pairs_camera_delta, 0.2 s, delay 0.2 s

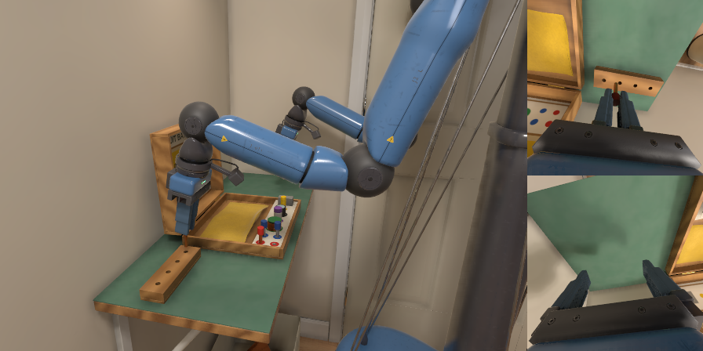R 56 -59 1191, -34 86 37, -24 30 -92, 94. L -164 104 711, -20 91 35, -24 30 -92, 14. Base. Camera 430, 1 -95 -31

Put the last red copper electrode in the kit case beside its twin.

R: position x=+0 y=+0 z=+0 | L: position x=+83 y=-19 z=+24 rotation rx=+0.0 ry=+0.1 rz=-0.1 grip=-14 | base forward=+0 left=+0 turn_left=+0.0
